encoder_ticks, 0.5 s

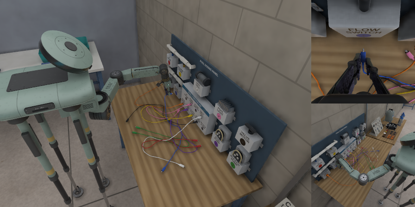R joints -66 93 85 82 -88 -84 -16, 811 246 71, 21 0 -98, 0 -100 0, 13. Torso joints 617. Base. Camera 216 -988 1072, 28 72 -63, 93 -36 0
1299,3100,3010,2981,1042,1093,1863,13,617,0,0,2048

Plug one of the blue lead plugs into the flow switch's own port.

1354,3103,3020,2901,1041,1102,1890,0,617,0,0,2048
